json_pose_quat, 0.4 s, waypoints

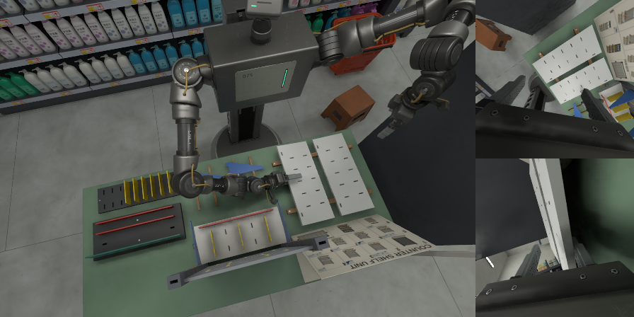R 423 104 41, 0 96 -29, 0 -29 -96, 58. L 381 380 378, 0 0 -100, 71 -70 0, 110. Base. Camera 667 -220 1109, -35 8 -93, 23 97 -1
{"right": {"position": [0.423, 0.104, 0.041], "rotation": [0.595, -0.803, -0.003, 0.001], "gripper": 0.058}, "left": {"position": [0.381, 0.380, 0.378], "rotation": [0.001, 0.923, 0.384, -0.001], "gripper": 0.110}, "base": [0.000, 0.000, 0.000]}

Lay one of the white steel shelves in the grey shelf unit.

{"right": {"position": [0.423, 0.105, 0.042], "rotation": [0.595, -0.803, -0.003, 0.000], "gripper": 0.000}}
